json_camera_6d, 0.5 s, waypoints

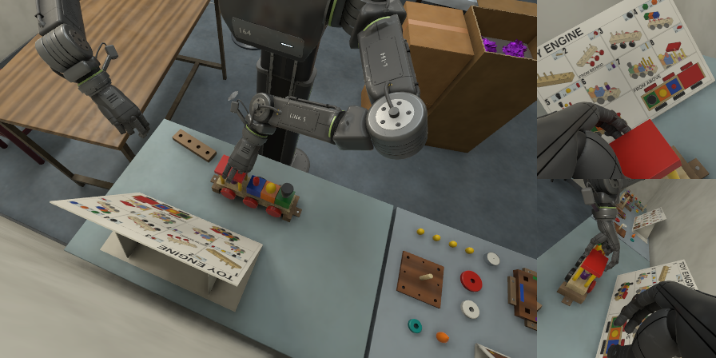R -319 -125 661, -6 46 89, 79 56 -24, 21, tips 12 22 105, 20 56 106, 5 56 106, -8 34 56, -18 32 50. L -100 -33 757, -30 35 89, 37 -82 44, 54, tips 12 -8 105, 20 -74 106, 5 -74 105, -8 -35 47, -18 -35 42. Base. Camera 801, 6 -46 -89
{"right": {"position": [-0.319, -0.125, 0.661], "rotation": [0.605, -0.690, 0.396, 0.794, 0.559, -0.239], "gripper": 0.021, "thumb": [0.012, 0.022, 0.105], "index": [0.020, 0.056, 0.106], "middle": [0.005, 0.056, 0.106], "ring": [-0.008, 0.034, 0.056], "little": [-0.018, 0.032, 0.050]}, "left": {"position": [-0.100, -0.033, 0.757], "rotation": [-0.880, -0.460, -0.115, 0.370, -0.817, 0.442], "gripper": 0.054, "thumb": [0.012, -0.008, 0.105], "index": [0.020, -0.074, 0.106], "middle": [0.005, -0.074, 0.105], "ring": [-0.008, -0.035, 0.047], "little": [-0.018, -0.035, 0.042]}, "base": [0.000, 0.000, 0.000]}

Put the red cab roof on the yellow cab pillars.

{"right": {"position": [-0.319, -0.125, 0.661], "rotation": [0.602, -0.693, 0.396, 0.797, 0.557, -0.235], "gripper": 0.021, "thumb": [0.013, 0.023, 0.105], "index": [0.020, 0.055, 0.106], "middle": [0.005, 0.056, 0.106], "ring": [-0.008, 0.034, 0.055], "little": [-0.017, 0.032, 0.050]}, "left": {"position": [-0.099, -0.032, 0.764], "rotation": [-0.877, -0.467, -0.114, 0.375, -0.813, 0.445], "gripper": 0.039, "thumb": [0.012, -0.030, 0.102], "index": [0.019, -0.063, 0.106], "middle": [0.005, -0.062, 0.103], "ring": [-0.008, -0.035, 0.047], "little": [-0.018, -0.034, 0.043]}, "base": [-0.001, 0.000, 0.000]}
